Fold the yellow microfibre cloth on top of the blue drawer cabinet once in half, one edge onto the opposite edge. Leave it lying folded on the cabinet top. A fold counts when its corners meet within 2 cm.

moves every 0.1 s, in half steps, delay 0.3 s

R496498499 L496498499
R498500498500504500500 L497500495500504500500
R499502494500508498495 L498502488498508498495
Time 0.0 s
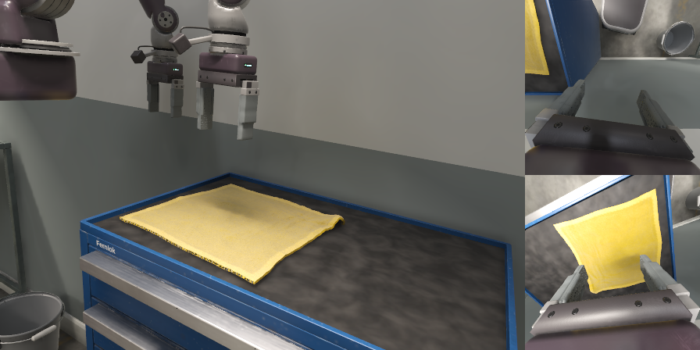C516 R488527416501600500426501567094e452411416 L439535506500600500426500567094e397423495

R501504490498516498500 L499504476498516498500
R502508484498524498496 L501506468499522496496
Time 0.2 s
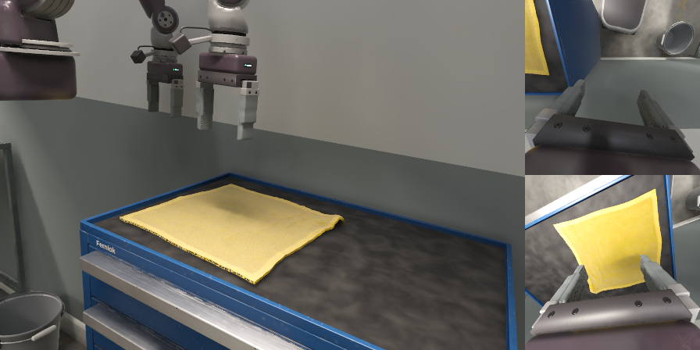C516 R488527416501600500426501567094e452411416 L439535506500600500426500567094e397423495

R503512480498530498500 L502508458497530495500
R503514476498534498496 L503510452497534495496
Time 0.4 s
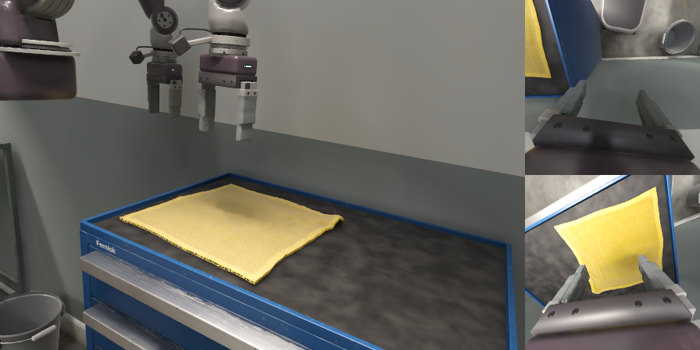C516 R488528416501600500428501570089e452411415 L439535505501600499428501570089e397423494

R505514477496536497500 L501512448497536495500
R505514477497538495496 L501512450495538495496
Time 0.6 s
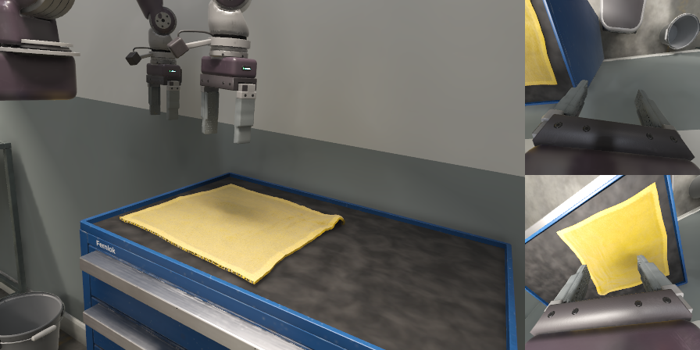C516 R489529414502600499436502577085e453412415 L440536501502600499435502576085e397423492

R505514477497538495500 L503510450495538495500
R503512476497538495496 L503510450495538495496
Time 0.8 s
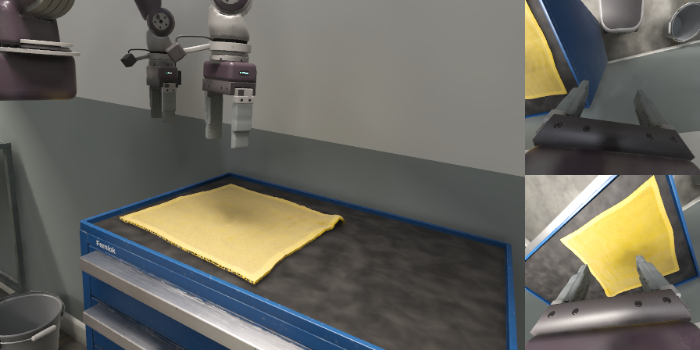C516 R490531411502600498446503584081e454413414 L440537495503600498446504584081e398424490

R505512477497538495500 L501510452497536495500
R505514479496538497495 L501512452497538495495
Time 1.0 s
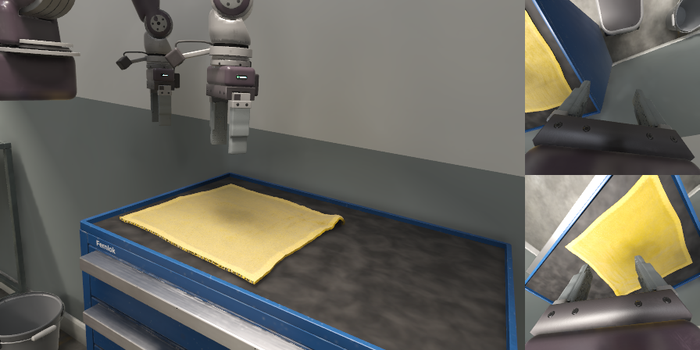C516 R491533409503600497458504591077e456414413 L441539490504600495458506591077e399424488

R503514478496536497500 L503510452495538495500
R503514478499536496496 L503510452495538495496
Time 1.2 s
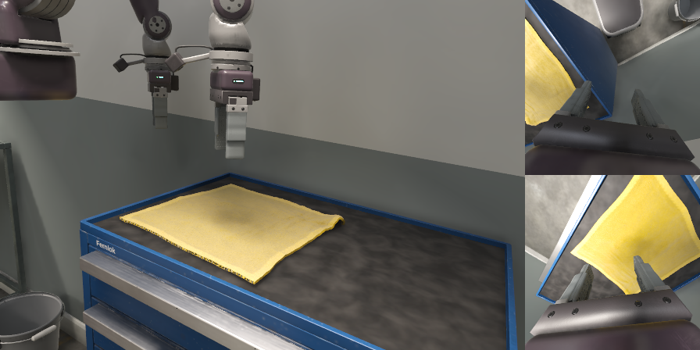C516 R491534407504600496468505595073e457416412 L442540486505600494468508594073e399425485

R503512478499538496500 L501510454495536495500
R505512479496538497496 L500510456495536495496
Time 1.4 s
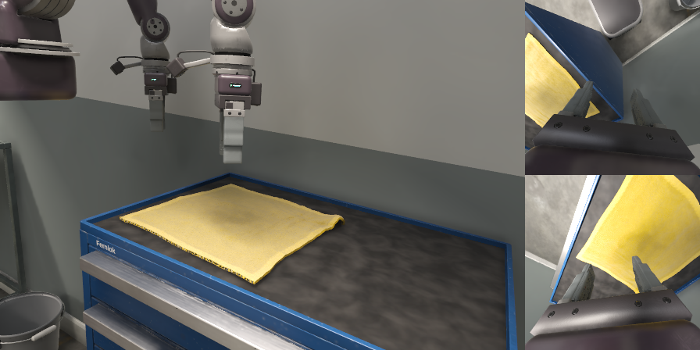C516 R493536404504600494485507599068e458417411 L442541480506599492485509598068e400426483

R503512478496538497500 L500510456495536493500
R503514480497538495496 L500510456495538493496
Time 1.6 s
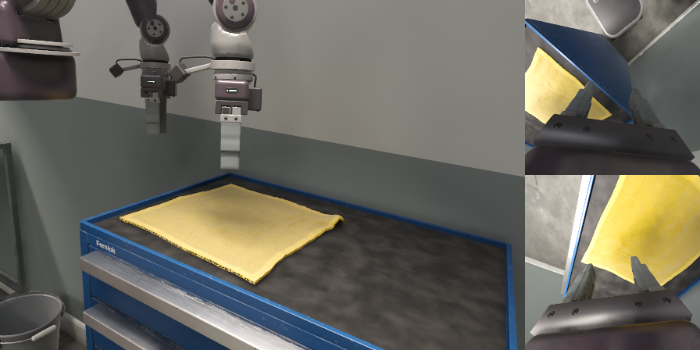C516 R493538402505600493498507600064e459419410 L443543475506599489498511599064e401427481

R503512480497536495500 L500510458497538495500
R503512480496536497496 L500510460497538495496
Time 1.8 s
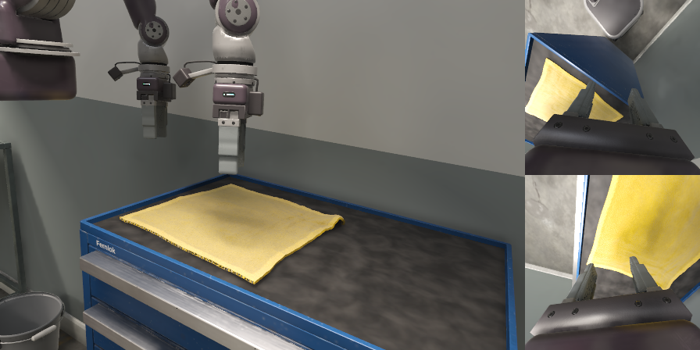C516 R494539399504599491512509599060e460420409 L443544470506599487512512599060e402428479

R503512480496538497500 L500510460495536495500
R503514482497538495495 L502510458495536495495
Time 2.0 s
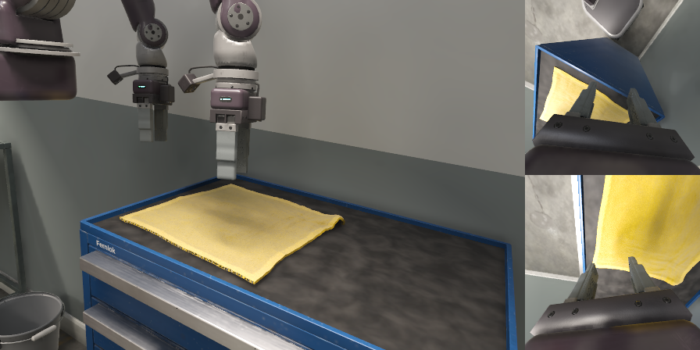C516 R495541397504599489526509596056e461422408 L443545465506599485526513596056e402430476

R503512482497538495500 L500510460497538495500
R503512482499538496496 L499508462497538495496
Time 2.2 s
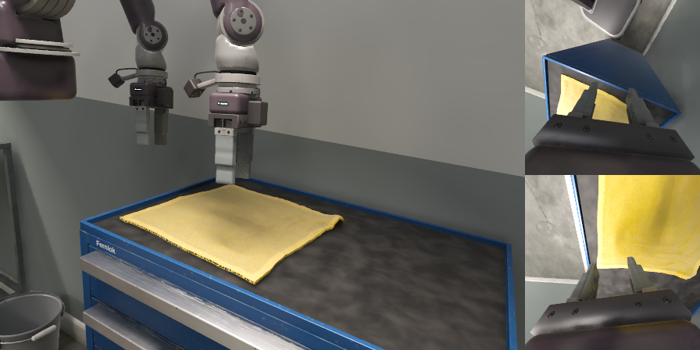C516 R495542395503599488539510592052e462423407 L444546461505598483539514591052e403431474

R503512482499536496500 L499508462495536495500
R501512482496536497496 L499508462495536495496
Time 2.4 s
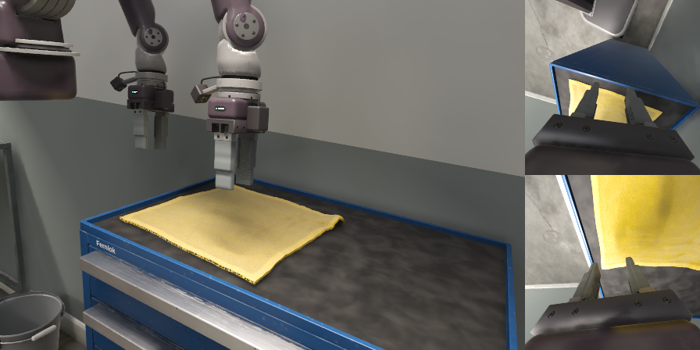C516 R496544393503599486552510585047e463425406 L444548457504598481551515585047e404433472

R501510482496538497500 L499510464495538495500
R502512484496538497496 L499510465495538495496
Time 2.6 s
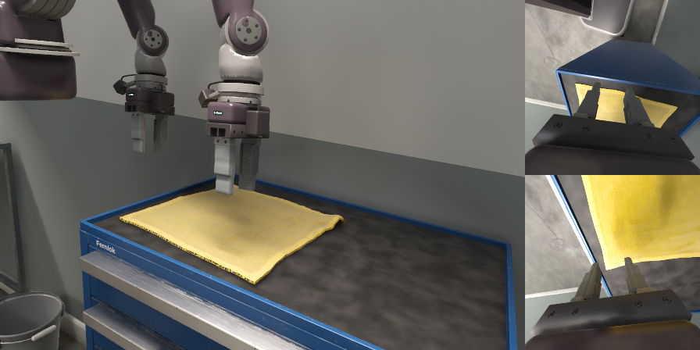C516 R497546391502599486563510577043e463427405 L444549453503598479563515577043e404434470

R502512484497538495500 L499510465495536493500
R500512484497538495500 L499510465497536493500
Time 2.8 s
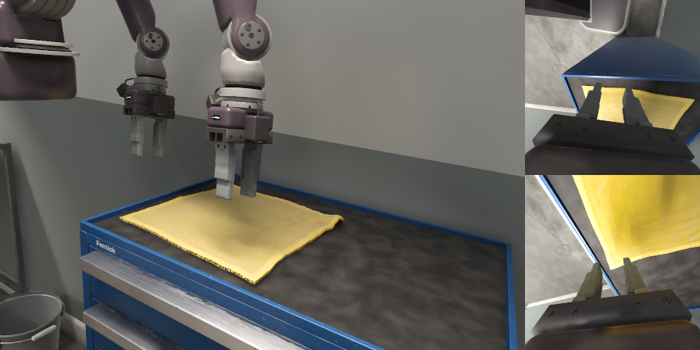C516 R497547389501599484573510568039e464429405 L445550448501597477573515567039e405436468

R500510486499538496500 L499508467497538495500
R502510486498536498500 L499506467497538495500
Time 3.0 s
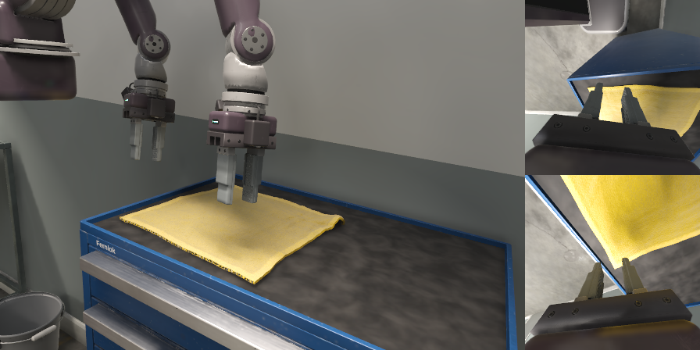C516 R498549387500599483582510557035e465431404 L445551445500597475581514556035e406438467

R502512486496536497500 L498508469495538495500
R500512486496538497500 L500510470495536495500
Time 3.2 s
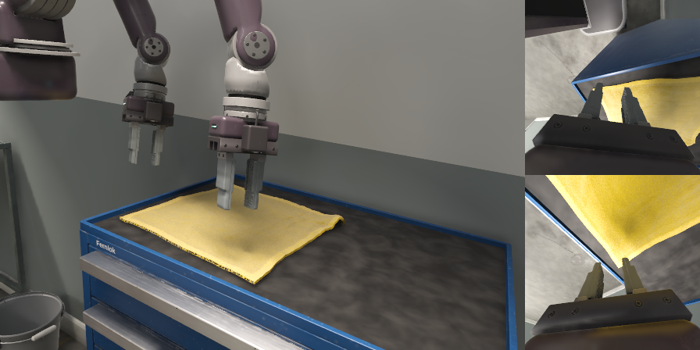C516 R498550386499598482589509545035e465433403 L445552441498597475588513545035e406440465

R500510486497538495500 L498510471495536495500
R500510486497538495500 L498508471497536495500
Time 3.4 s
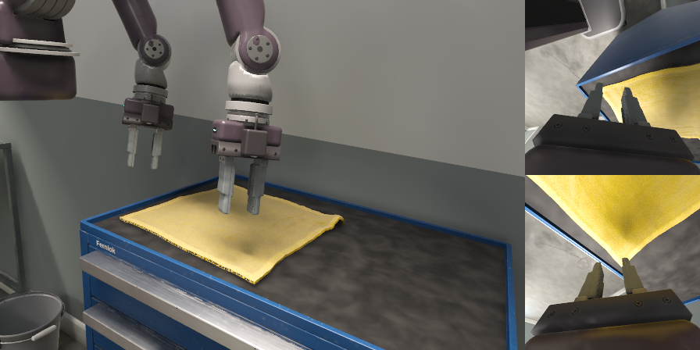C516 R498551384497598482594509532035e466434402 L445553438496596474594512532035e407442463

R502510488497536495500 L498508471497538495500
R502510488496536497500 L498508471495538495500
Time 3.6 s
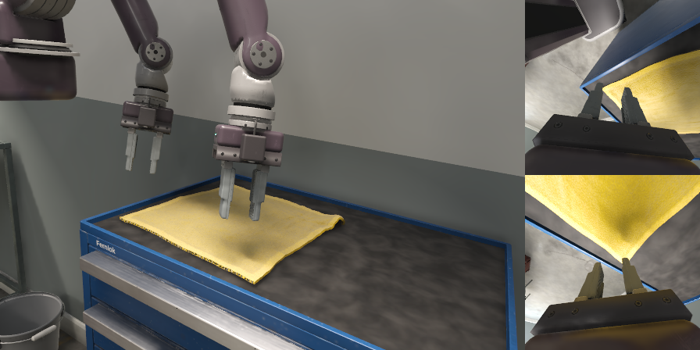C516 R499553383496598482598508518035e467436402 L445555434494596473598511518035e407444461

R500510488498538498500 L497508475495536495500
R500510488499538496500 L499508476497536495500
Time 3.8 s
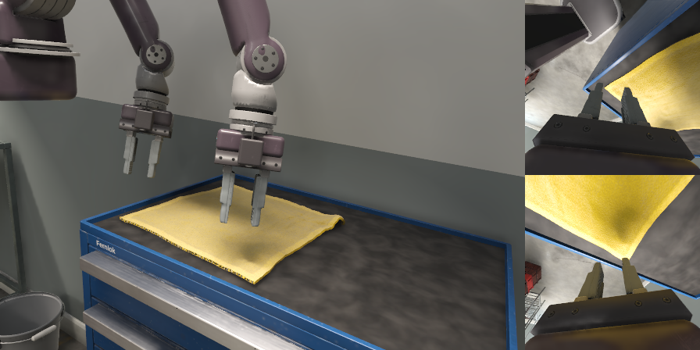C516 R499554381495598481600506505035e468438401 L445556431492596473599510505035e408446460

R499510490497538495500 L499508476497538493500
R501510490496536497500 L497508475495538493500
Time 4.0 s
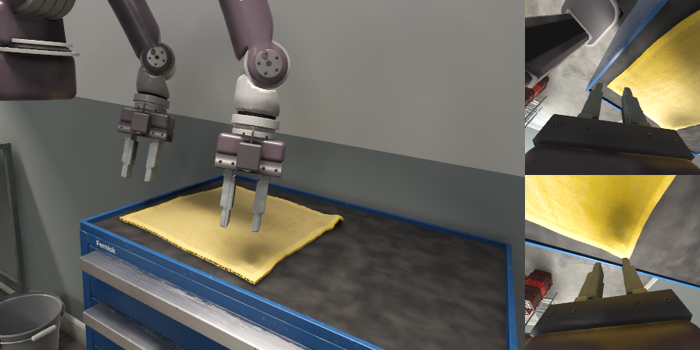C516 R499555380493598481600506495035e468440400 L445556429490596473599509494035e408448458

R499510490496538497500 L497508477495538495500
R499510490497538495500 L497508479497536495500
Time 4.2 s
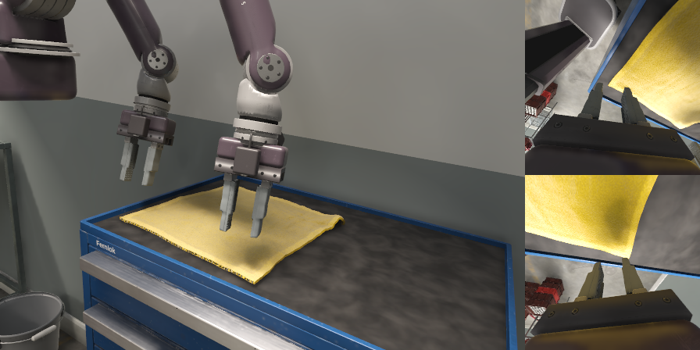C516 R500556379492598482598505481035e469441399 L446557427488595473598507481035e409451456

R499510492497534495500 L499508480497534495500
R499508494498530498500 L499506482497530495500
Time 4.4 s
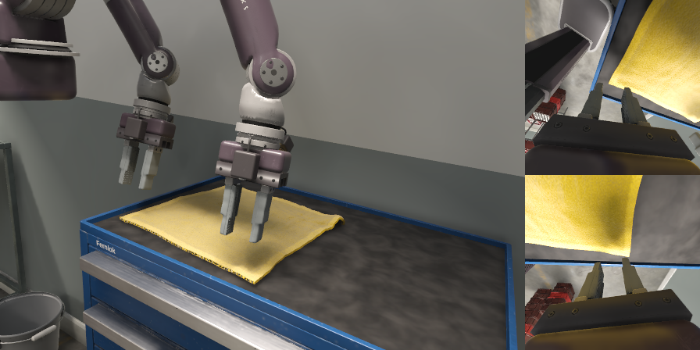C516 R500558377490598482593503464035e470443398 L446559423486595473593504464035e409453455

R501508492498522498500 L499508482496522497500
R501510490500512498500 L499508480498512498500
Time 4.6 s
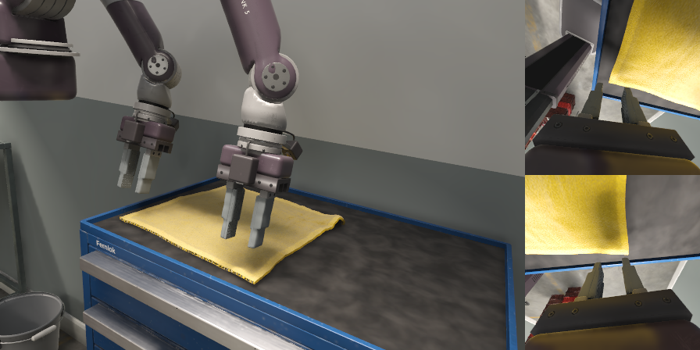C516 R500559376489598482588501452035e470445397 L446560421484595475588502452035e409455453

R499512490500504500500 L499508480
R499508492 L500506484
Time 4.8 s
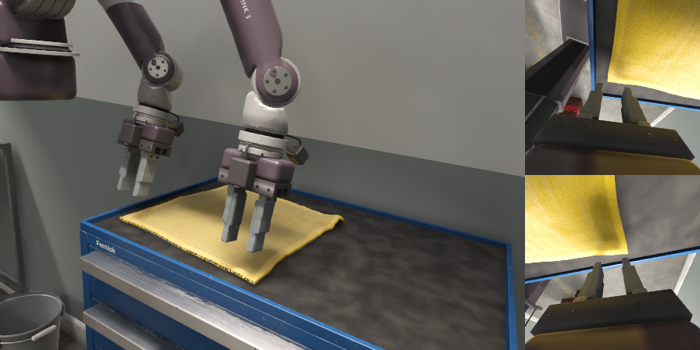C516 R501560376488598483582500443035e471446397 L446560419482595475582501443035e409457452

R499504496 L497504490
hold
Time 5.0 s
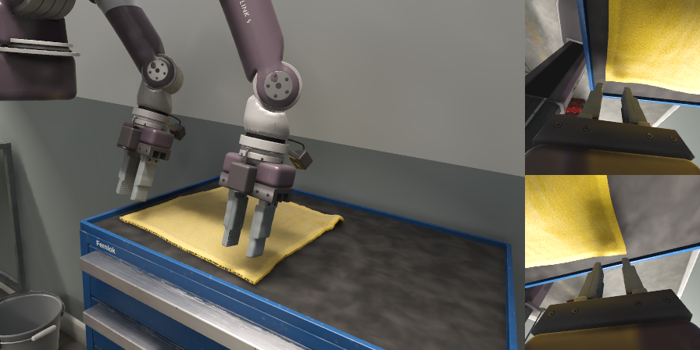C516 R501562374488598484580500440035e471448396 L446562417481595476580500440035e409459450

hold
hold
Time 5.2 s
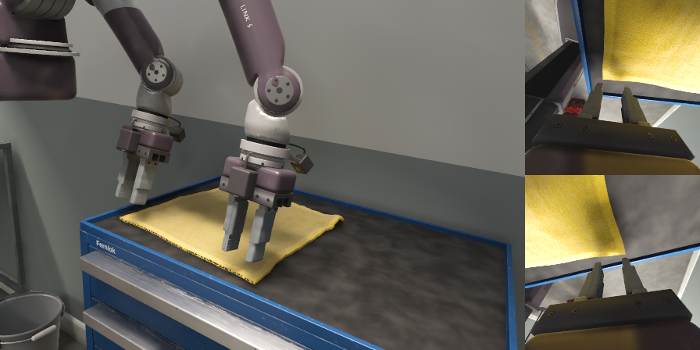C516 R501563374487598484580500440035e472449395 L446562415481595476580500440035e409461449

hold
hold
R496496501 L496498501
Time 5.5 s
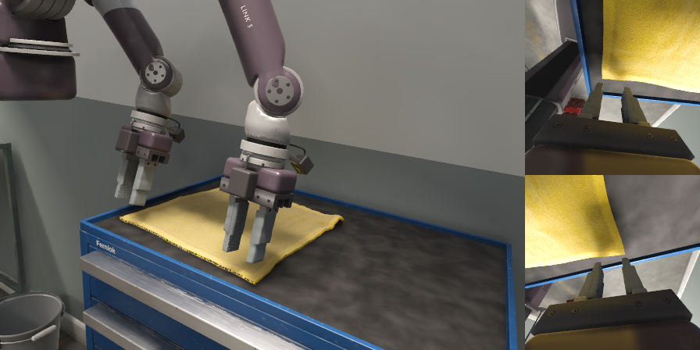C516 R501563373487598483580500440035e472449395 L446562415482595476580500440035e409461449

hold
R496496501 L496496501
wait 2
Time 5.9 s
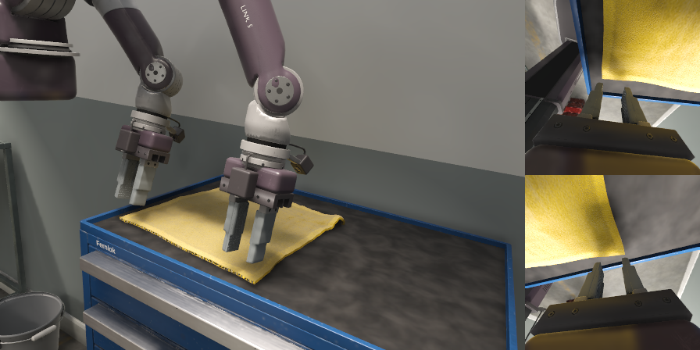C516 R501563374487598483580500440035e472449395 L446562415482595475580500440035e409461449

R498502500 L498502502
R500514500 L496514499
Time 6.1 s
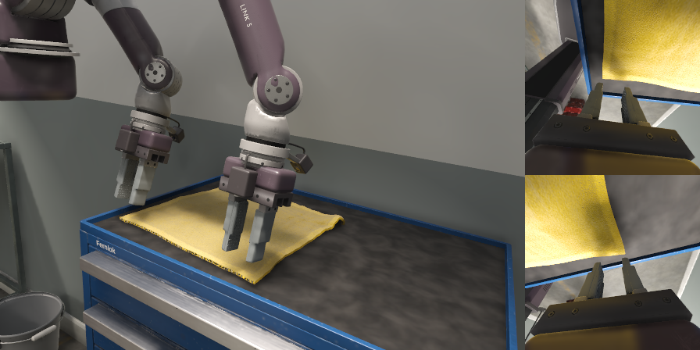C516 R501563374487598483580500440035e471449395 L446562415482595475580500440035e409461449

R500526498 L496528497
R500530498 L497532495
